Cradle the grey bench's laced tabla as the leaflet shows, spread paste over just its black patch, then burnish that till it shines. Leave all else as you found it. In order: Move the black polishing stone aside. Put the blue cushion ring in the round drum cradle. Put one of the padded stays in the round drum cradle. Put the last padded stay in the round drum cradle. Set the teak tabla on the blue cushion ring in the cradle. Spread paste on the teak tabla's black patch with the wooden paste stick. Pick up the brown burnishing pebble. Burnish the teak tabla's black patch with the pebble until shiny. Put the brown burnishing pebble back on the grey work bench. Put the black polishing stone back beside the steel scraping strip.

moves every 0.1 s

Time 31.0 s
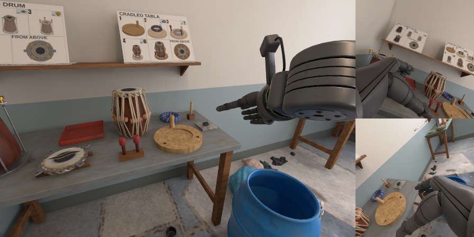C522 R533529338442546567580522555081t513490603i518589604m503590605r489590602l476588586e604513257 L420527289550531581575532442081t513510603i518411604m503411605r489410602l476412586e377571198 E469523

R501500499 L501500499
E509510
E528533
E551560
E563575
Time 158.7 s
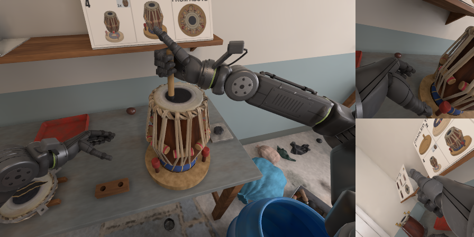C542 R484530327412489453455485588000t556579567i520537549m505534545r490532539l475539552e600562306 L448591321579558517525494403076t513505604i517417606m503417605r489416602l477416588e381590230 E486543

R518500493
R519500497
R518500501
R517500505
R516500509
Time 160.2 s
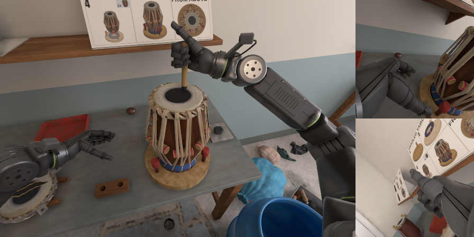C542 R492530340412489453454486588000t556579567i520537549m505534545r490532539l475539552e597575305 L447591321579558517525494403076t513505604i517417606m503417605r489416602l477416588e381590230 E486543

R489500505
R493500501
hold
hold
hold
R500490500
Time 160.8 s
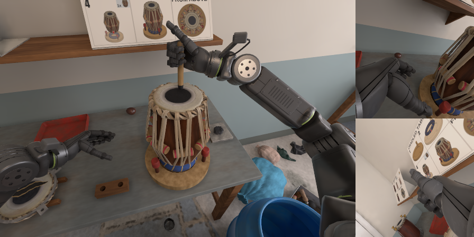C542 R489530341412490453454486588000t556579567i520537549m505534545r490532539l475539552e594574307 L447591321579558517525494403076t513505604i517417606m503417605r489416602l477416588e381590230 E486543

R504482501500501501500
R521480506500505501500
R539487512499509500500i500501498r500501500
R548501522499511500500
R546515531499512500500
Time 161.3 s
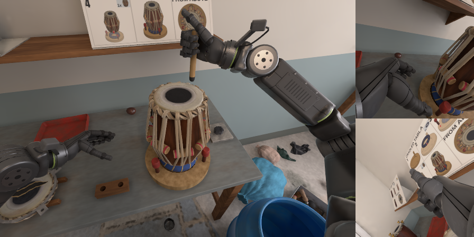C542 R499525345409489460462486591000t556579567i519537549m505534545r490532539l475539552e601571303 L448591321579558517525494403076t513505604i517417606m503417605r489416602l477416588e381590230 E486543

R536528539499513500500i500501500m500501501r500501502
R526536543499514500500
R518541545499517499500m500501500e501510494
R513544546499519499500m500501500
R510545546499519499500i500501497m500502498r500502498
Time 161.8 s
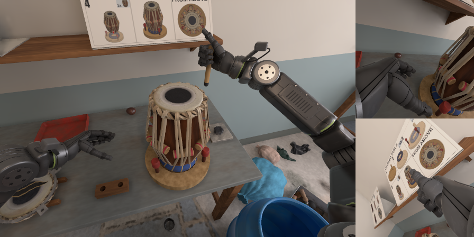C542 R510537362403489479480488597000t556579567i519537550m505534546r490532541l475539552e603577298 L447591321579558517525494403076t513505604i517417606m503417605r489416602l477416588e381590230 E486543

R508546546499519499500
R506546547499518499500
R505547547499517498500
R504547547498516499500
R503548546498516499500
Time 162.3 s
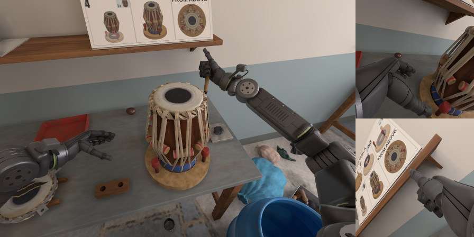C542 R513557383401490504505489599000t556579567i519537549m505534545r490532539l475539552e597584300 L447592321579559517525494403076t513505604i517417606m503417605r489416602l477416588e381590230 E486543

R503547546499516499500
R503547547499516499500
R503547547499516499500
R503547547499516499500
R502545541498515499500
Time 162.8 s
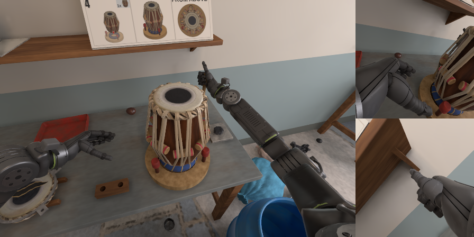C542 R515578407405492529529490595000t556579567i519537549m505534545r490532539l475539552e578597304 L448592321579559517525494403076t513505604i517417606m503417605r489416602l477416588e381590229 E486543

R501543534498513499500
R500541524499509499500
R499541515
R498538507499503500500
R498531502
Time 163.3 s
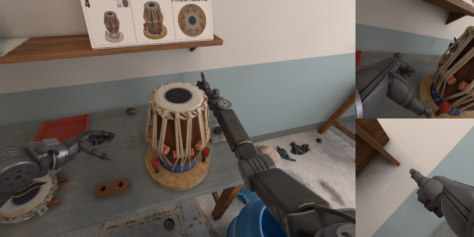C542 R516596418408493540540491591000t556579567i519537549m505534545r490532539l475539552e557604305 L448592320579558517525494403076t513505604i517417606m503417605r489416602l477416588e381590229 E486543

R498519500
R499508499500500500500
Ri500501498
Rr499501500
hold
R501500499
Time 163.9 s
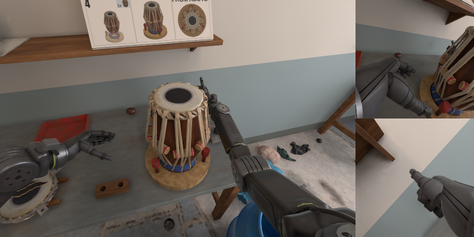C542 R515601418409493540541492591000t556579567i519537549m505534545r490532539l475539552e553604305 L448592320579558517525494403076t513505604i517417606m503417605r489416602l477416588e381590229 E486543

R501501499
R501504499499500499500
R500505499
R501506499498500499500
R500505499
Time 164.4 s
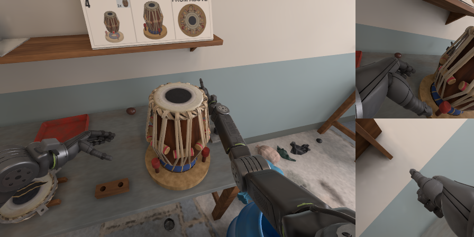C542 R516603418409494540541493591000t556579567i519537549m505534545r490532539l475539552e553604305 L448592320579558517525494403076t513505604i517417606m503417605r489416602l477416588e381590229 E486543

R501505500
R500505500499500500500
R501506500498500500500
R501506499i500501500m500501501r500501502
R501506499499500499500
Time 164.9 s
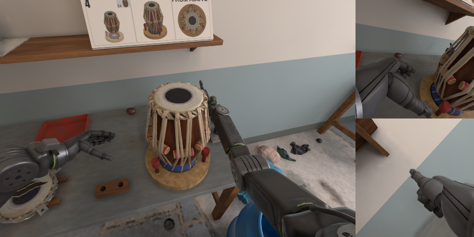C542 R516606418409496540541494591000t556579567i519537549m505534545r490532539l475539552e553604306 L448592321579558517525494403076t513505604i517417606m503417605r489416602l477416588e381590229 E486543

R501506499499500499500l500500499
R501506500i500500498m500502499r500501498
R501505500499500500500
R500504499499500500500
R500503499i500501500m500501501r500501502
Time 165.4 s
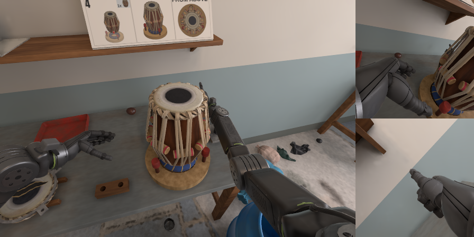C542 R516609419409497540541496591000t556579567i519536549m505534546r490532539l475539552e552603306 L448592321579558517525494403076t513505604i517417606m503417605r489416602l477416588e381590229 E486543

Rm500501500
Rm500501501
Ri500501500
Rr500501501
R500499499500500500500
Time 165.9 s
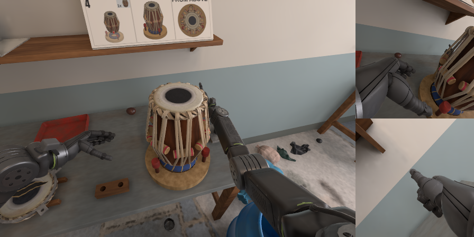C542 R516609419409497541541496591000t556579567i519537551m505534547r490532541l475539552e552603306 L448592321579558517525494403076t513505604i517417606m503417605r489416602l477416588e381590229 E486543

hold
R502500497499500500500i500501496m500502497r500502497 L497501502500500502500
R504502494498500500500 L492503509501500505500
R507504492497500499500i500500498m500501499r500501499l500500499 L483506518501501509500
R508506491497500499500i500503509m500502513r500502513l500500502 L474509528502501514500
